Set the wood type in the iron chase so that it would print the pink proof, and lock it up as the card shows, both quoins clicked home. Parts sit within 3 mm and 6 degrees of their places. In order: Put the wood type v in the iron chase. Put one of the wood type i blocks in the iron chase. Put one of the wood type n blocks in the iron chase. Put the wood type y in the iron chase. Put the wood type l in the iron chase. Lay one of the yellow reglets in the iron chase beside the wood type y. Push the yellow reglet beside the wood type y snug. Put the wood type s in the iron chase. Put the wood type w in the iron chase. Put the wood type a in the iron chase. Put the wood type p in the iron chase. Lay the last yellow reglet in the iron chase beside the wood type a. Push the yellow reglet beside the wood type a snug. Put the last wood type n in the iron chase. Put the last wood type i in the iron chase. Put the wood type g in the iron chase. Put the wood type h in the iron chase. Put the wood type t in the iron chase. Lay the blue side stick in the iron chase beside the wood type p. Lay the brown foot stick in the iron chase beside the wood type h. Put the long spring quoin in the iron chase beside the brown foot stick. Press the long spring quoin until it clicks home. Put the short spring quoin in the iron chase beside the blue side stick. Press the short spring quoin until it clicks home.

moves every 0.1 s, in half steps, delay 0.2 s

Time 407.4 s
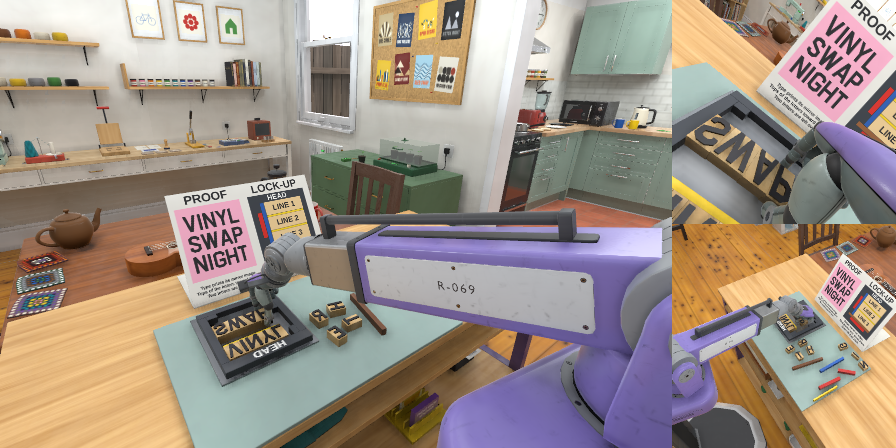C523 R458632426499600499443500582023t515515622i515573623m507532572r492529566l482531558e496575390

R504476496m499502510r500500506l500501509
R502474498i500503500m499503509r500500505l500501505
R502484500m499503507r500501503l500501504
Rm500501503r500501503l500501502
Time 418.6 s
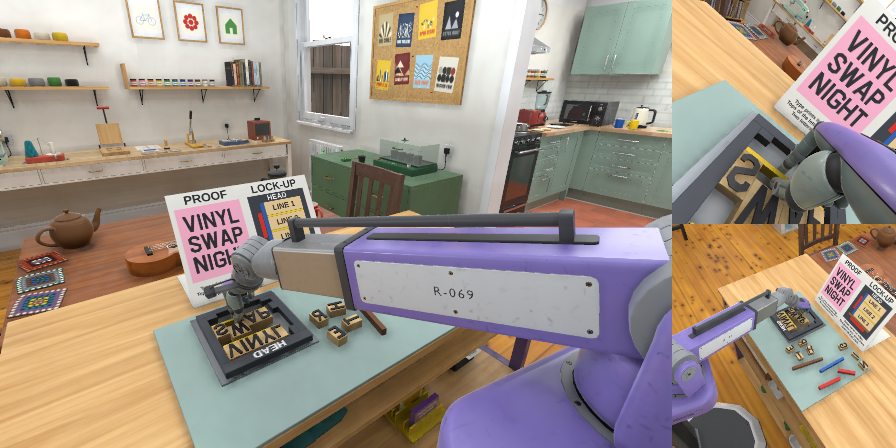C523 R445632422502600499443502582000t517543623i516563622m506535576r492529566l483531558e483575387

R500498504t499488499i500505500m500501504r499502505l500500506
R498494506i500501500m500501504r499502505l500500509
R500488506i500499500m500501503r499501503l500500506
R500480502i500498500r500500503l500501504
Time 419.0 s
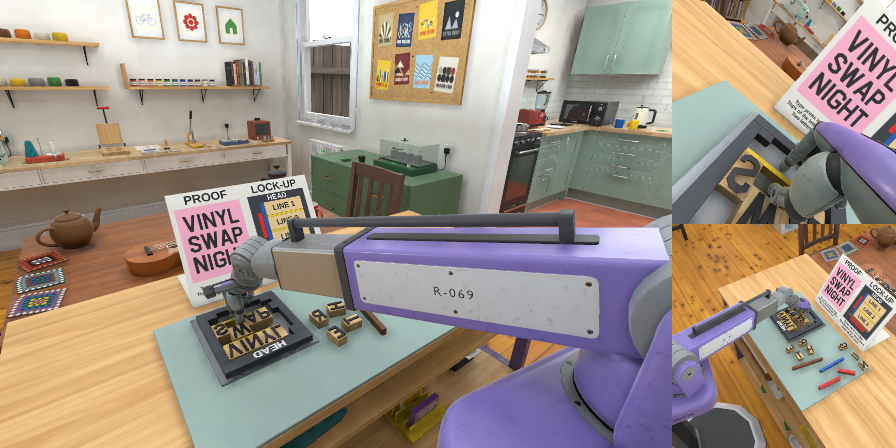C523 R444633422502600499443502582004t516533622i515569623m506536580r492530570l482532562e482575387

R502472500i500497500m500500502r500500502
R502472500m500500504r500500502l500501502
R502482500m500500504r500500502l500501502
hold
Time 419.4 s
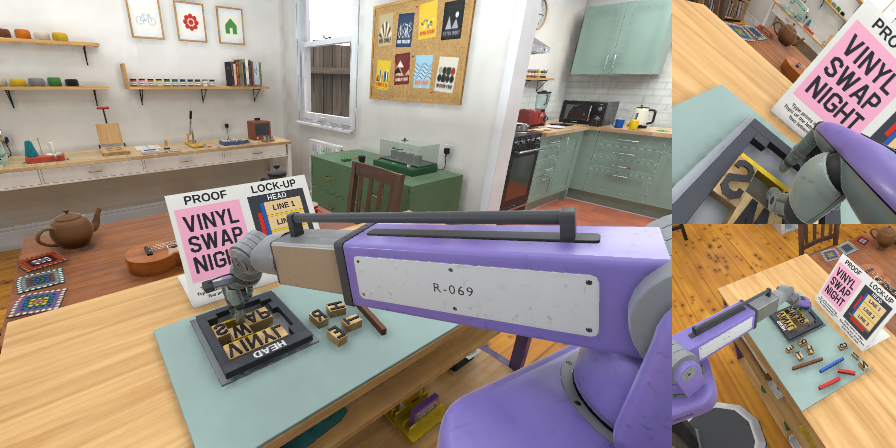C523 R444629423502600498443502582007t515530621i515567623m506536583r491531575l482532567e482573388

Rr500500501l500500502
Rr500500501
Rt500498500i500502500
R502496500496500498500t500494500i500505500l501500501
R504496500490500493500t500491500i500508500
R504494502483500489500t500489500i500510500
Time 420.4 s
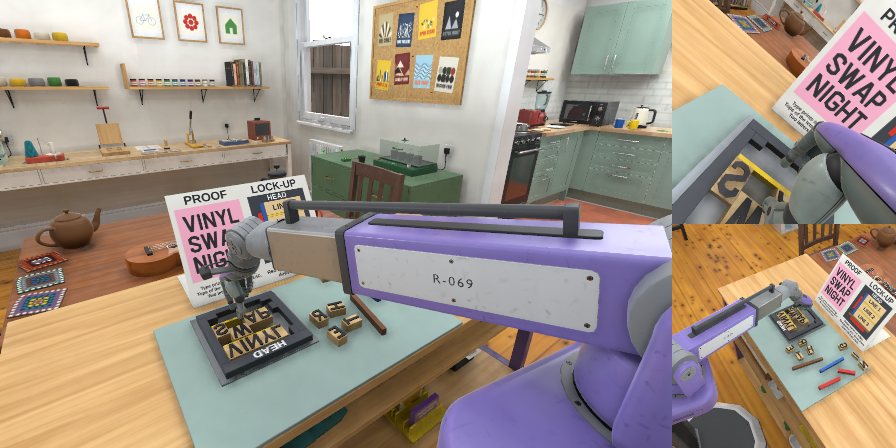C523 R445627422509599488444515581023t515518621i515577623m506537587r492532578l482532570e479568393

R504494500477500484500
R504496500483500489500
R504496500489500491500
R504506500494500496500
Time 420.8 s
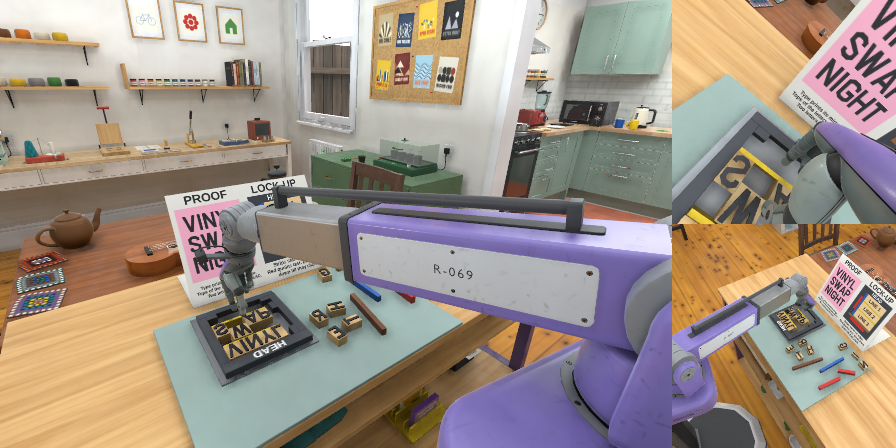C523 R446626422520593470447536577026t515517622i515578623m506537587r492532578l482532570e473565402

R504516498
R504522496
R506520494
R509512491
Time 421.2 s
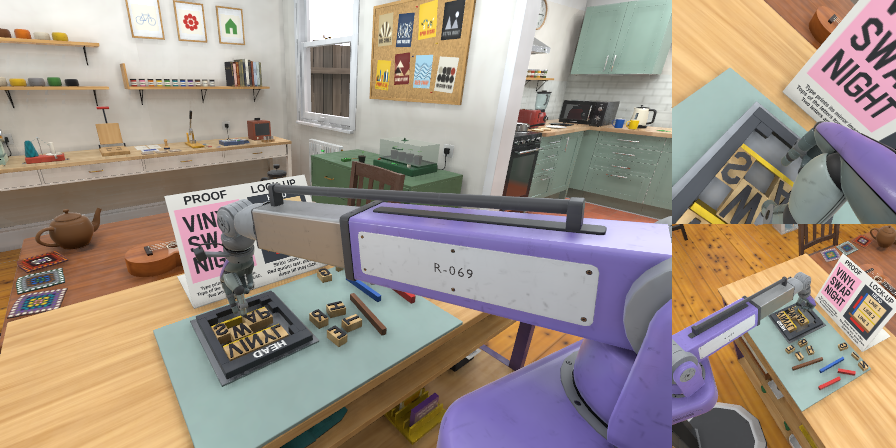C523 R446627422524591465448542575026t515517622i515578623m506537587r492532578l482532570e471566405

R511504487
R513500481
R517498477
R520498475
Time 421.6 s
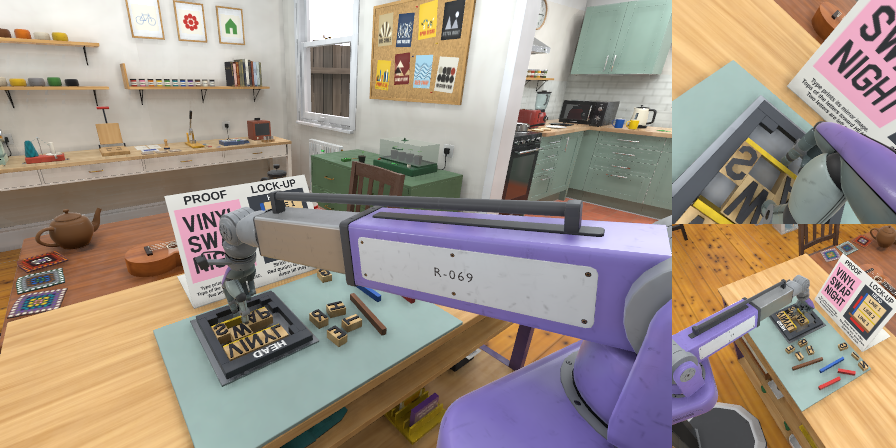C523 R448630420524591465448542575026t515517622i515579623m506537587r492532578l482532570e473569403

R520498475
R517498479
R513498485
R509498491
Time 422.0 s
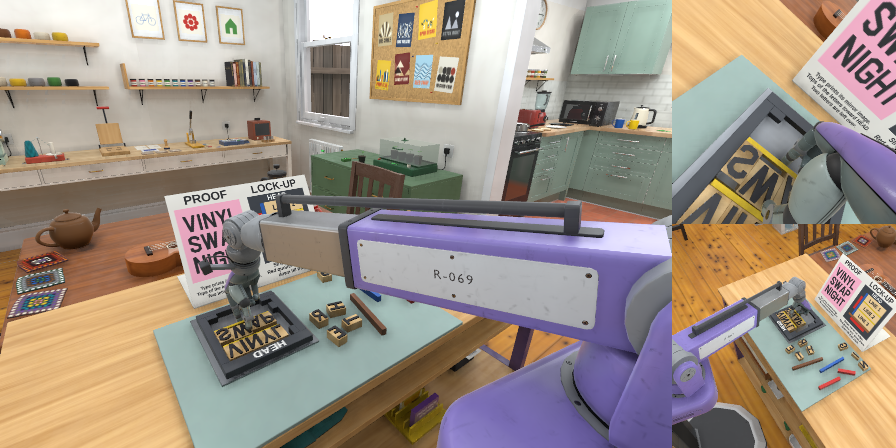C523 R451630416524591466448542575026t515517622i515579623m506537587r492532578l482532570e476569399

hold
R500498504
R493496512
hold
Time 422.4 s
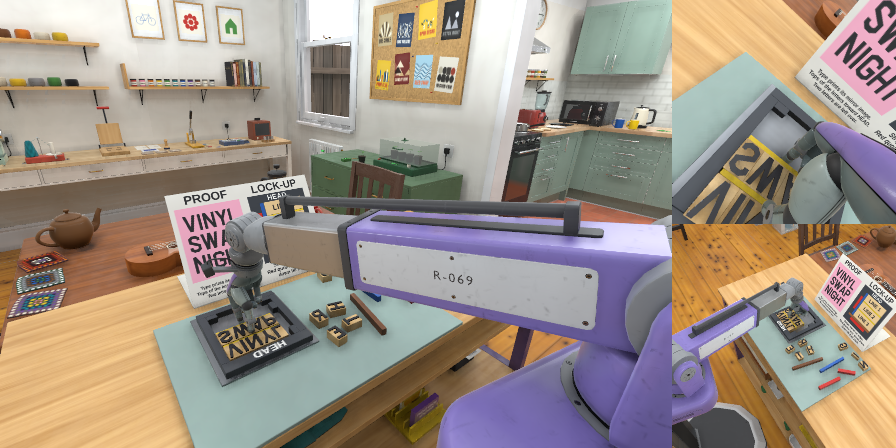C523 R452630414524591466448542575027t515517622i515581623m506537587r492532578l482532570e477568397

hold
R502498500
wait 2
R502478500t500499501i500501500
R508458506
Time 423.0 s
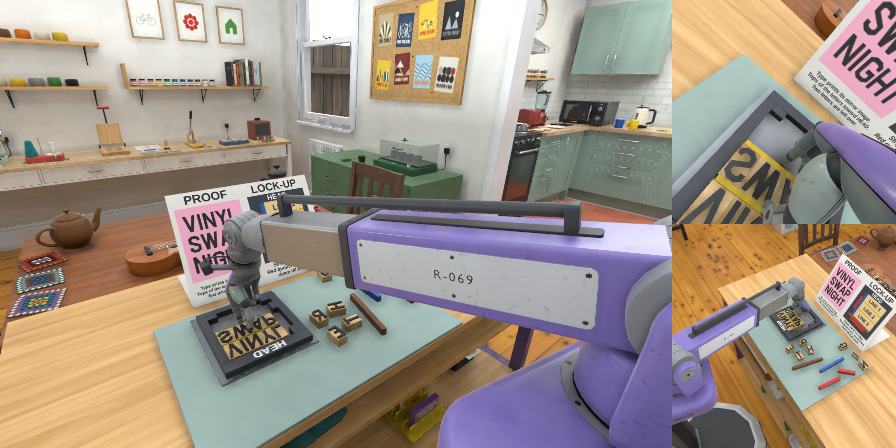C523 R451630415524591465448542575026t515517622i515579623m506536587r492532578l482532570e476568399

R534454536504500502500t500499500
R564466570508500506500
R582480591511500509500
R590492600513502509500
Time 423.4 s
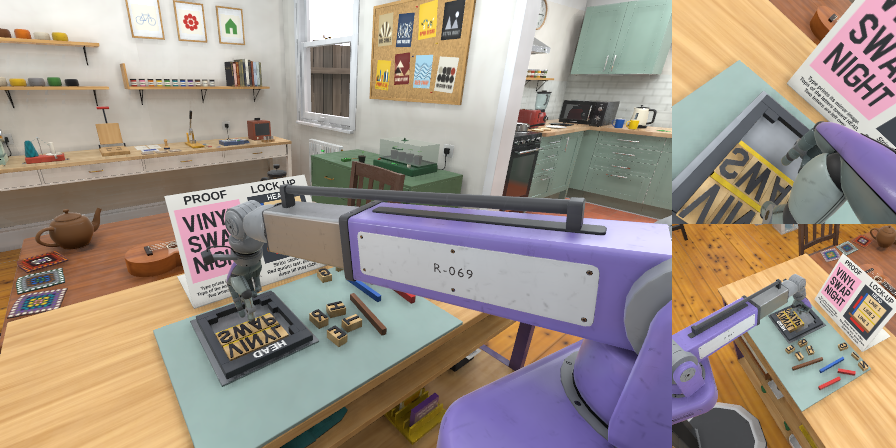C523 R453624418523591466448541575028t515515622i515580623m506536587r492532578l482532570e479563400

R592498602513502509500
R594498604513502509500
R592498602513500509500
R594498604516500507500
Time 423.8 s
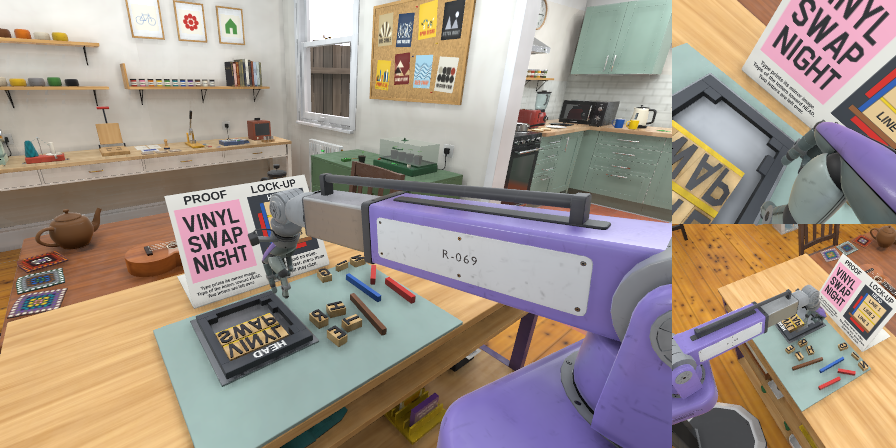C523 R470622438517595473447532578028t515515622i515580623m506536587r492532578l482532570e496562413

R594498604516502507500
R592498602516502507500
R592498602513502509500
R592498602513500509500
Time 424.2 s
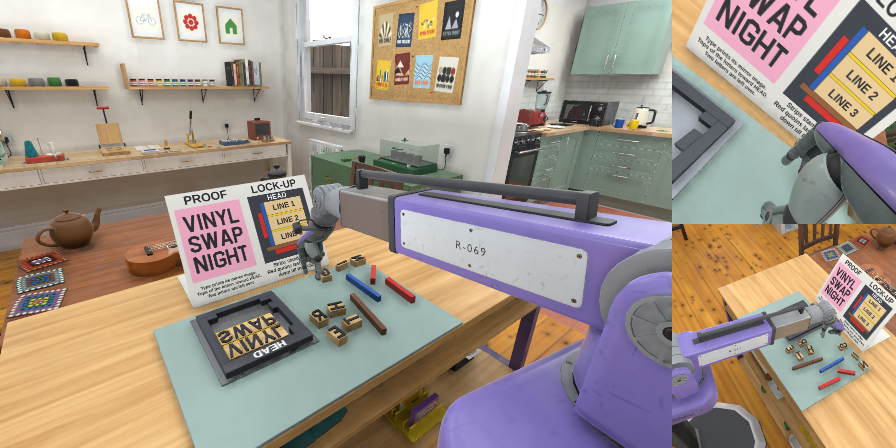C523 R488622460511598482445521581028t515515622i515580623m506536587r492532578l482532570e514563427

R592500602515500509500
R592502602516502507500
R582506591514502507500
R571508577512502507500
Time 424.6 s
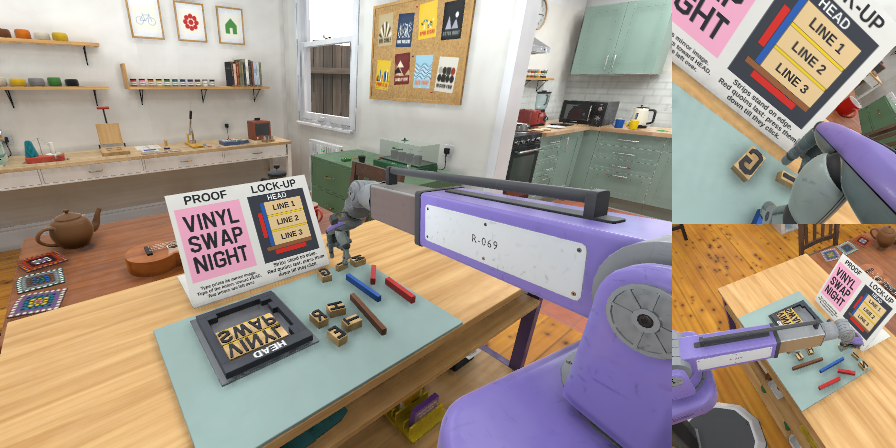C523 R507622481505600491445510583028t515515622i515580623m506536587r492532578l482532570e532565441

R554510558
R536506538506500502500
R517502519
hold
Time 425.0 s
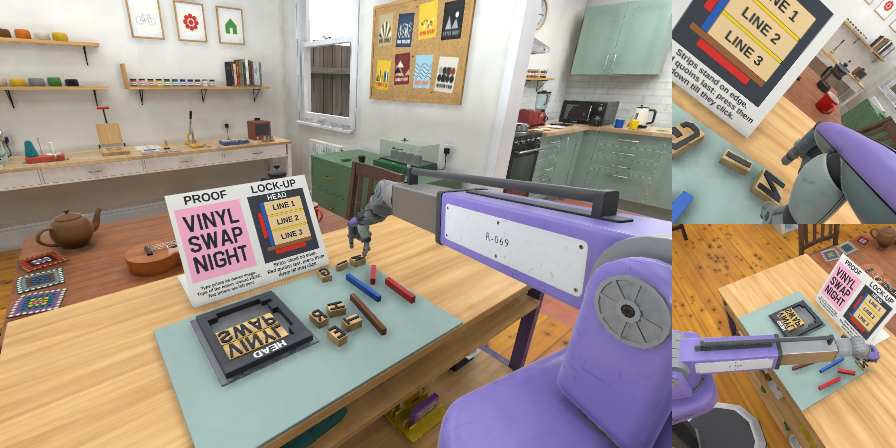C523 R521624498500600498445502584028t515515622i515580623m506536587r492532578l482532570e545569453

hold
hold
hold
hold
R500498498
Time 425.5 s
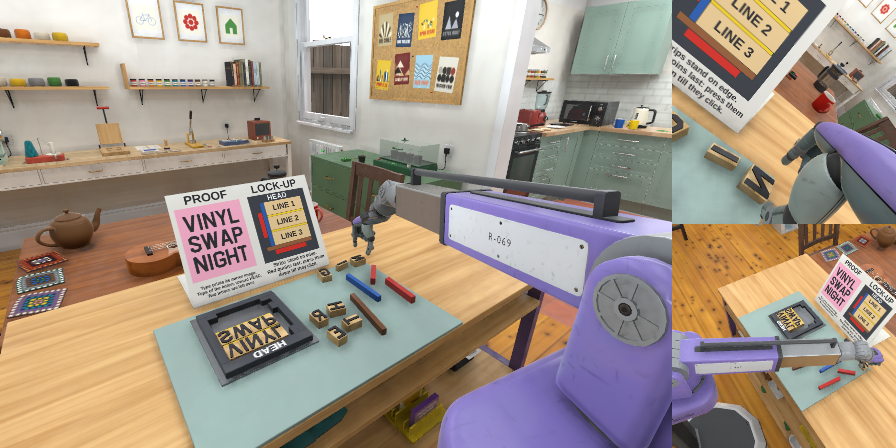C523 R523624500500600500445500584028t515515622i515580623m506536587r492532578l482532570e547570455

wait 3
R493514492t500503500i500499500
R485528485t500506500i500495500
R487534487t500510500i500492500
R494530494t500509500i500491500
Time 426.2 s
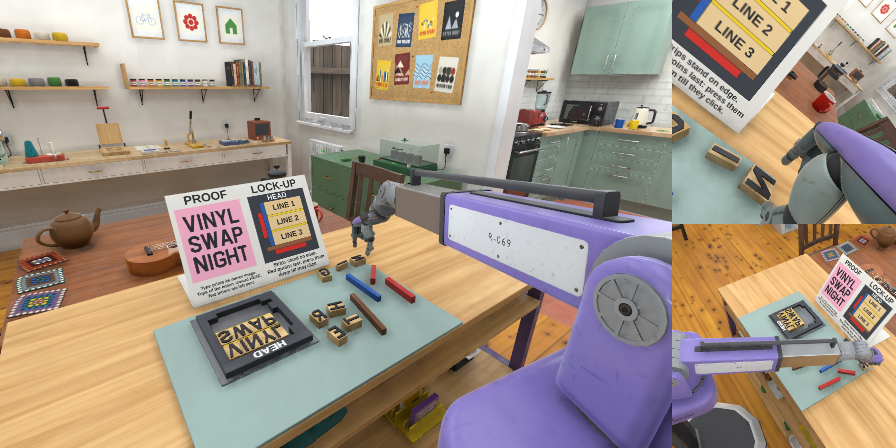C523 R522625500500600500445500584027t515516622i515580623m506536587r492532578l482532570e547570455

R498522498i500492500
R500514500t500506500i500493499
R502506500t500502500i500493499
R502502498t500501499i500496499
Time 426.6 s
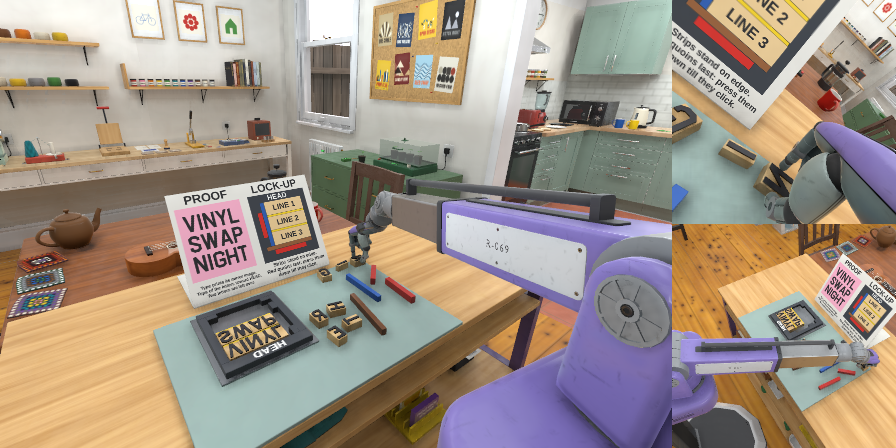C523 R520632498500600500445500584013t515526622i515570623m506537587r492532578l482532570e545576453

Rt501506498i501492499m500499497r500499496l501500498
Rt501507498m500498496l501499496
Rm500498496r500499496
R502488498m500498496r500499496l502499496
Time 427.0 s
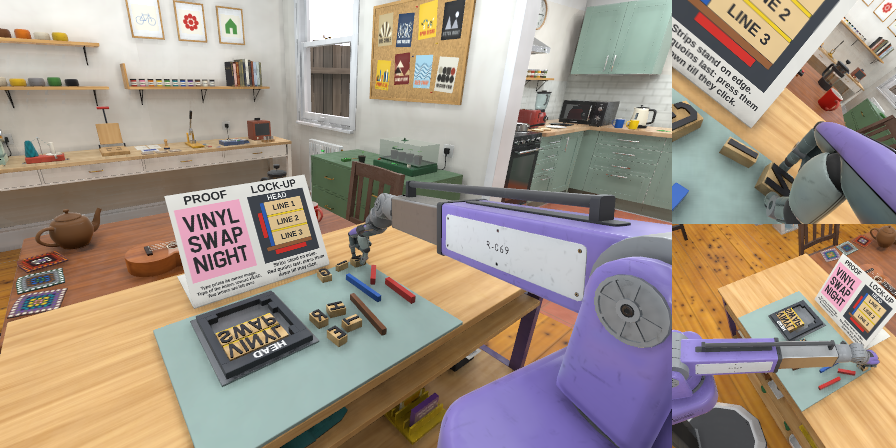C523 R520633498500600500445500584011t515525622i515567623m506536586r492531578l482532570e545577454

R502470498t500507498m500498496r500499496l502500496
R487452485500508500500m500499496r500499496l501500496
R462444462500522500500m500499496r500499496l501500497
R436452436500534500500m500499496r500499496l500500497
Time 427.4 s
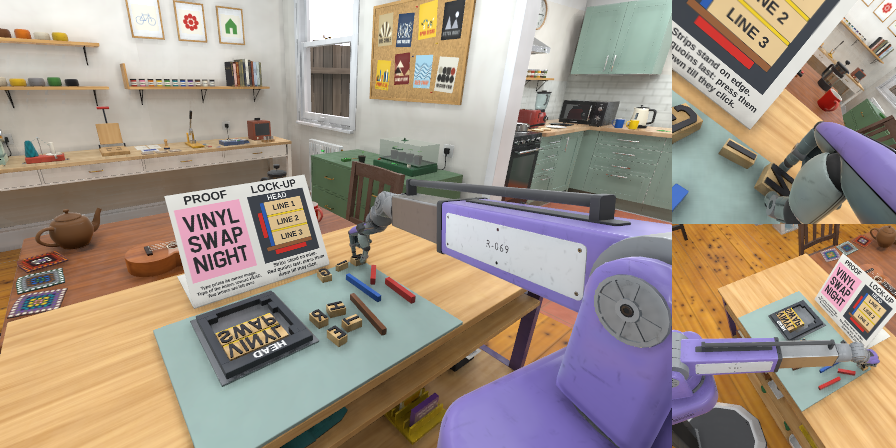C523 R521631498500600500445500584009t515526622i515567623m506534581r492530573l483531564e545575453

R417474419500542500500m500499496r500499496
R408490410502548500500
R406498408502550500500m500500497r500500497
R406498408500550500500
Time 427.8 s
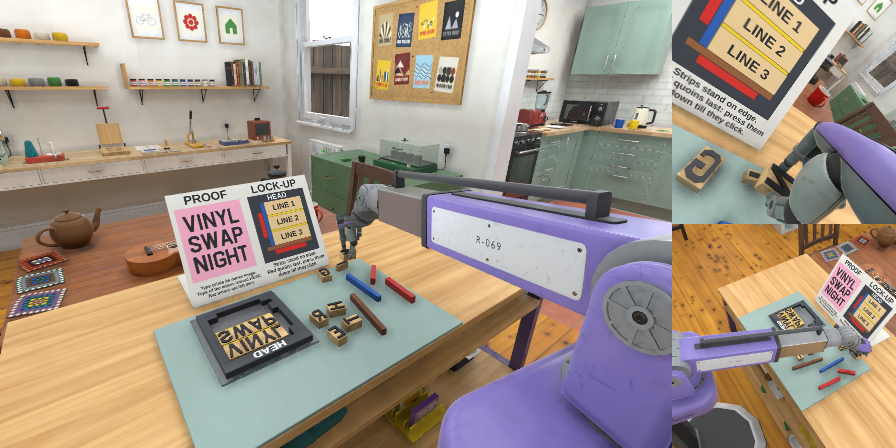C523 R509622487500600500464500593009t515526622i515567623m507533576r492529569l483531560e532567440

R406498408500550500500
R406498408500550500500
R408498408500550500500
R408498408498550500500
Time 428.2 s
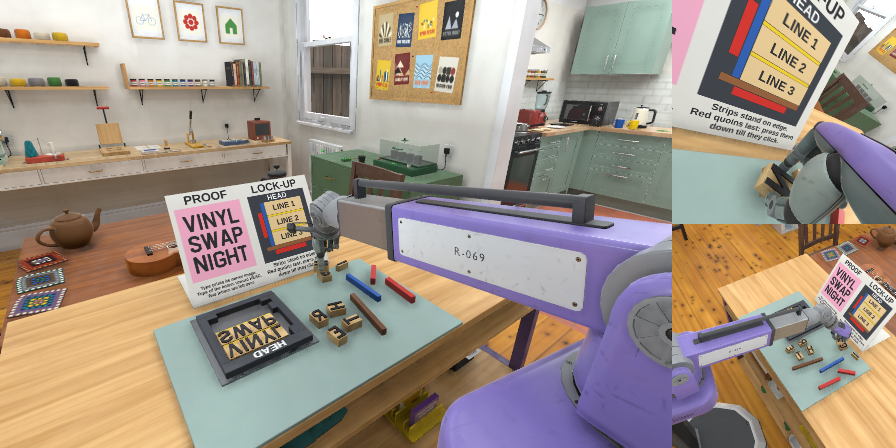C523 R489622468500600501498499600009t515526621i515567623m507533573r492529567l483531559e508567420

R406498408498550502500
R406500408498550502500
R406500408498550500500
R406500408498550500500
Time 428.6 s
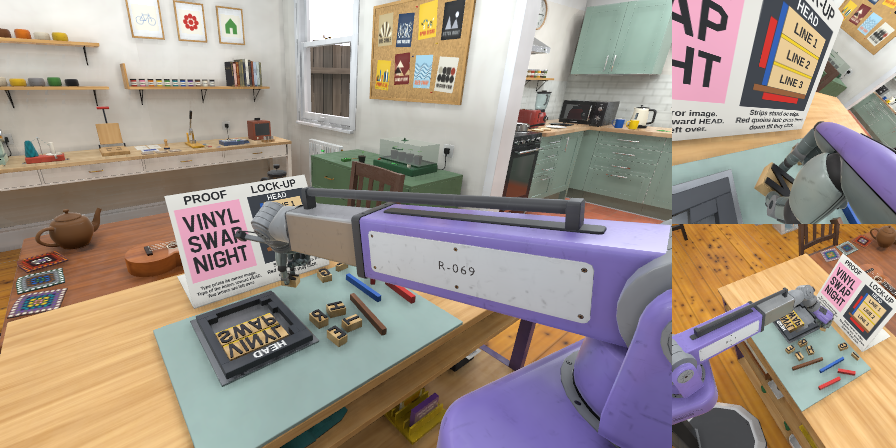C523 R470622450500600501533499594009t515526621i515567623m507533573r492529567l483531559e483567405

R406498408498550500500
R411502412496548500500
R421508421496544500500
R436510438496534500500
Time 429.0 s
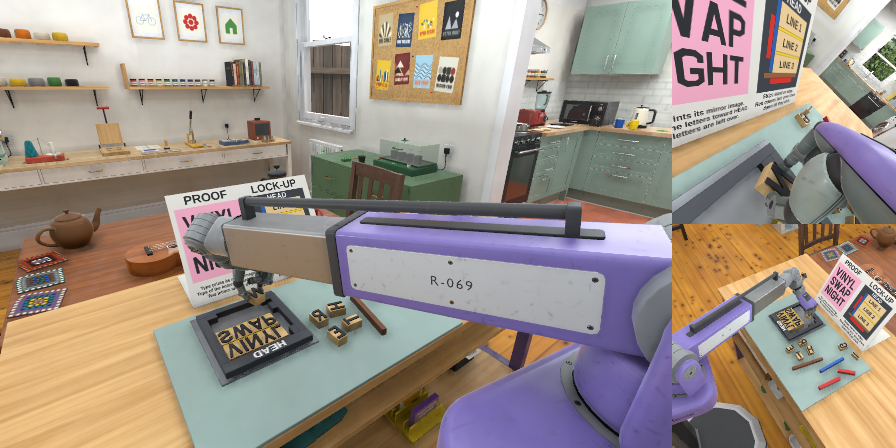C523 R451622431500600502564498577009t515526621i515567623m507533573r492529567l483531559e457568393

R455510455496524500500
R476506474496514502500
hold
hold
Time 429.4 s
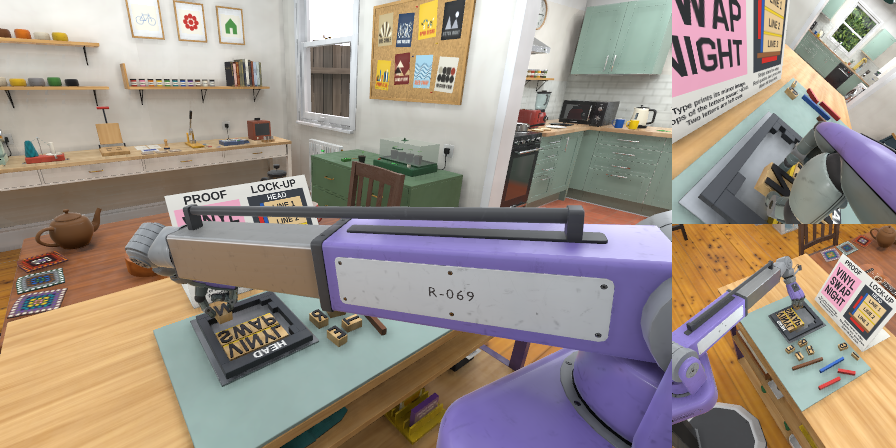C523 R437624418501600502581499559009t515526621i515567623m507533573r492529567l483531559e439570387

R502498500
hold
R502500500498500502500
R508506506493502510500
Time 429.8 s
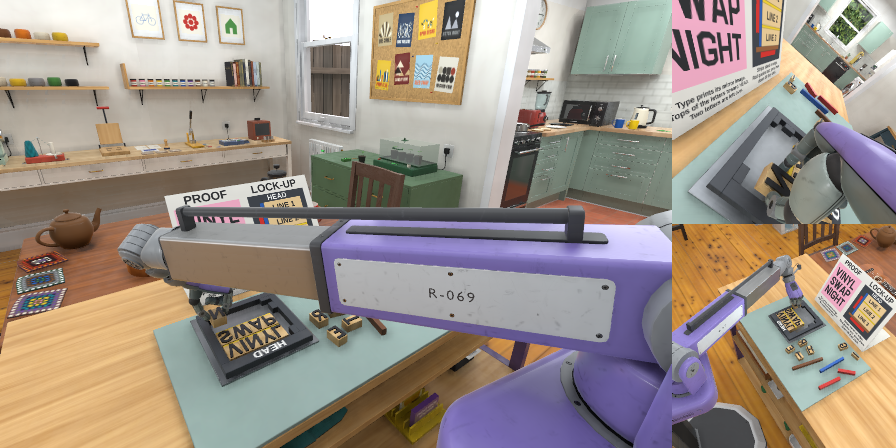C523 R436624416500600500582500557009t515526621i515567623m507533573r492529567l483531559e438570386

R513514511489502519500
R515520511486502523500
R512522505487500519500
R506518500491500511500
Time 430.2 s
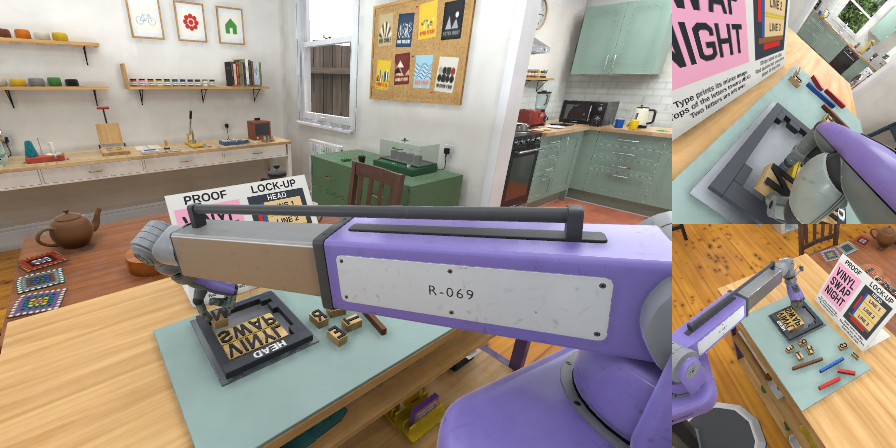C523 R437626418492600495582510556009t515526621i515567623m507533573r492529567l483531559e441569389

R502512496
R500506496500500502500
R500500496
R500498496t502506499r500500497l501500500
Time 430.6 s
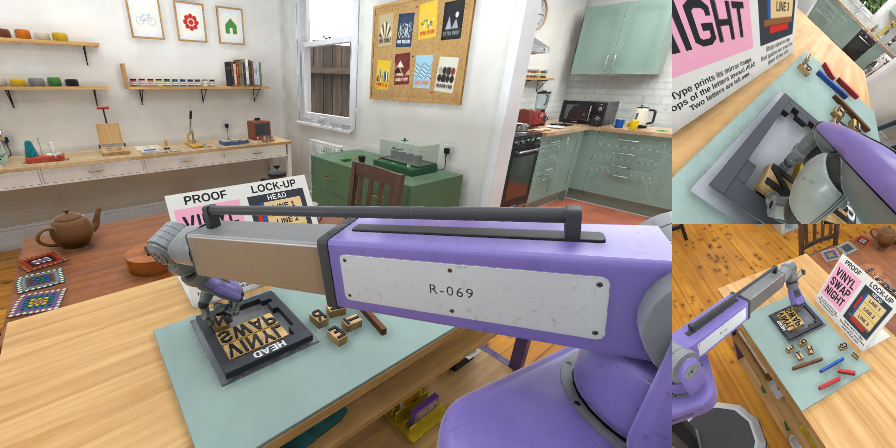C523 R437630417485598490581518555009t515526621i515567623m507533573r492529567l483531559e446571392

hold
hold
hold
hold
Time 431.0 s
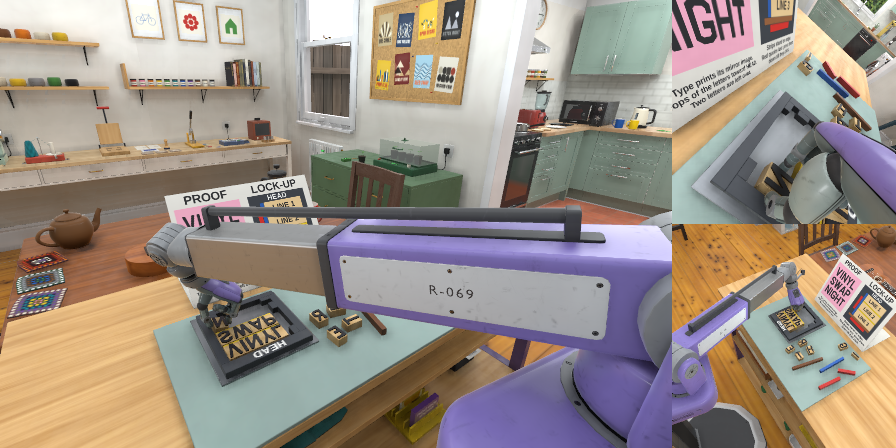C523 R437631417484598490581518555009t516526622i515567623m507533573r492529566l483531558e446571391

hold
R504496500t500507498r499501498
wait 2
R502498500
hold
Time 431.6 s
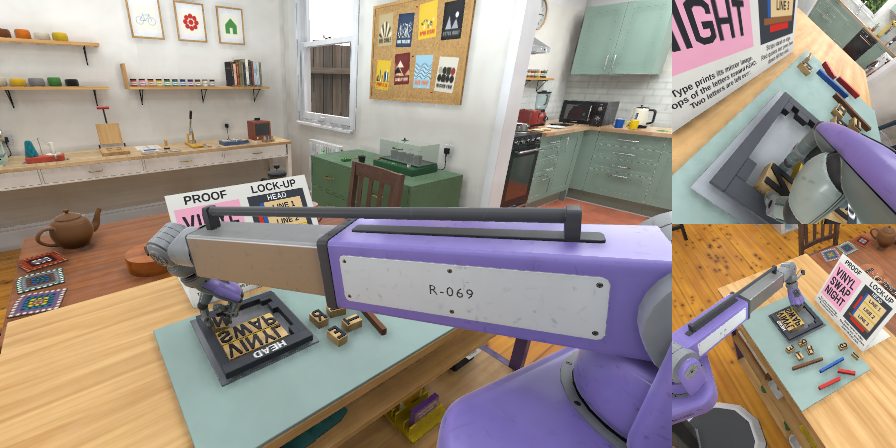C523 R437630417484598490581518555009t516526622i515567623m507533573r492529566l483531558e446571391

hold
R502498500t500503499i500497499r500500499
R502500500t500500501i500499500r501500500l501500500
Rt500499500i500501500r499500500l500500499
Rr499500500l499500500
Rt500499499i500501500l500500501
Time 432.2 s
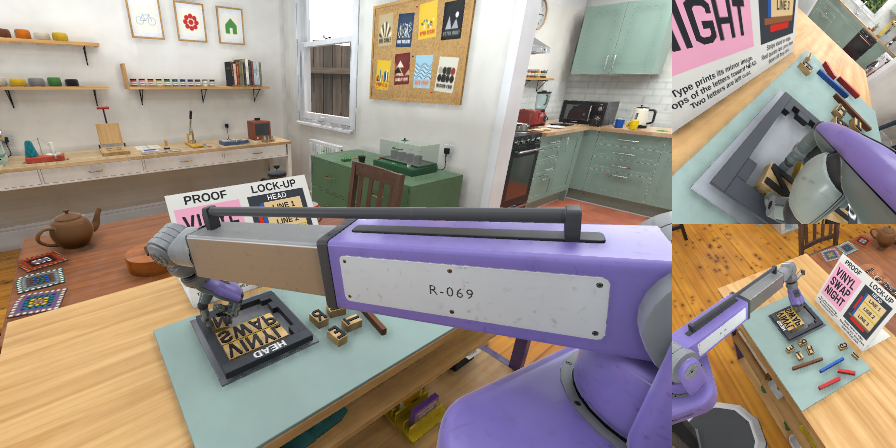C523 R437631417484598490581518555011t516524622i515567623m507533573r493529566l483531558e446571391

Ri500501500l501500501
Rt500497500i500503500l501500500
R502492498t500499500m500501503r500500503l500500502
R502474500t500496501i500506500r500500506l500501509
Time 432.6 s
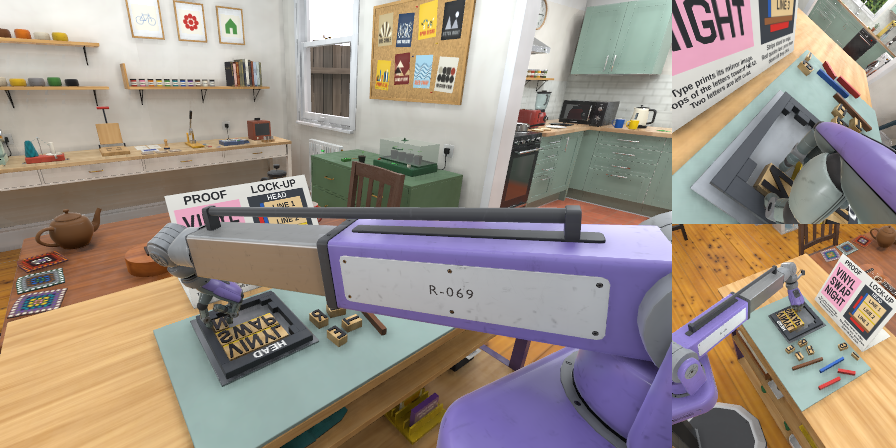C523 R437631417484598490581518555012t516523621i515569623m507533573r492529566l483531558e446572391

R511460509t500493501i500508500m500502510r500500506l500501507
R540456537502498498500t500490501i500510500m500502509r500500505l500500503
R566464562502496496500t500489500i500511500r500501503l500501502
R583478579502496494500t500493499m500501503r500501503l500501502
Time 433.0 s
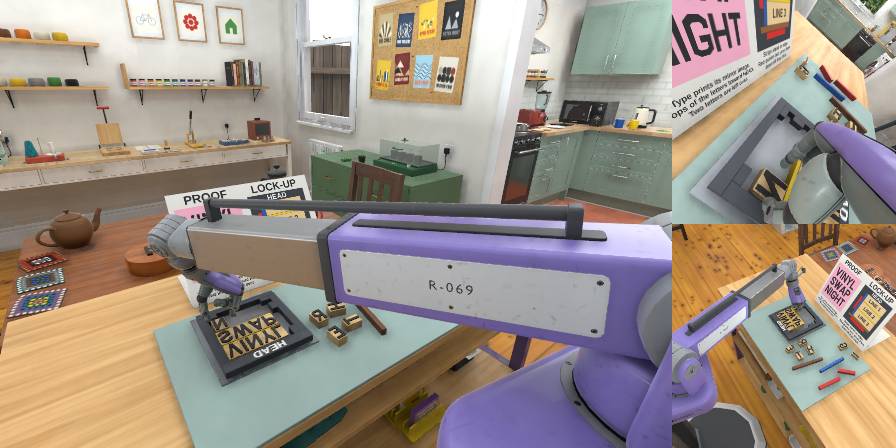C523 R438626419484598490581518556022t515518622i515576623m507534580r492529573l482531565e447568392

R587492584504496494500m500501503r500502503l500501506
R591498588504494494500
R591498586504494494500l500501502
R593498588506494494500l500500501
